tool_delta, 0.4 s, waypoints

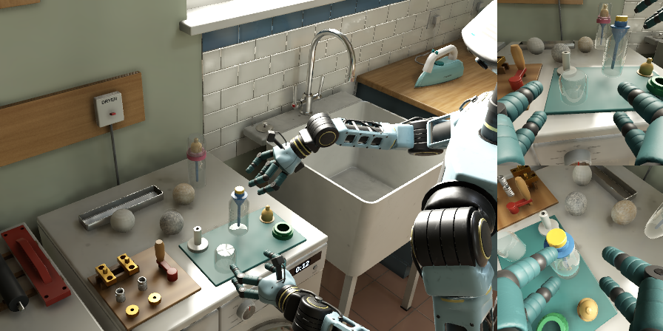R 46 780 1126, -74 67 -8, -11 0 99, 44, tips 19 -30 131, 19 30 131, -19 29 131, -19 -30 131. L 36 853 871, -53 20 83, 84 0 54, 75, tips 19 46 131, 19 -46 131, -19 -46 131, -19 46 131. Base. Camera 1785, 2 55 84, 100 -3 0

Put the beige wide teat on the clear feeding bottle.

R437515517495504505499t500500500i500500500m500500500r500500500 L500500500500500500501t500500500i500499500m500499500r500501500 B500500500
